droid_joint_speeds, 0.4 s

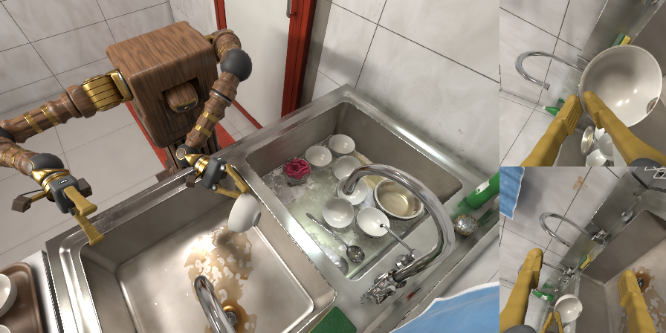R joints 127 90 66 121 45 24 122, 531 -396 426, 97 23 -9, -2 -32 -95, 100. L joints 115 -16 52 80 -140 -92 -103, 605 -63 336, 95 30 -1, 19 -64 -75, 4. Torso joints 201. Camera 922 -236 946, -50 31 -81, 57 82 -3

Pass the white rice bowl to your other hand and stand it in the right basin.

[0.12, -0.45, -0.28, -0.34, 1.19, 0.69, -0.86, 0.00, 0.00, 0.00, 0.00, 0.00, 0.00, 0.00, 0.00, 1.00, 0.000]
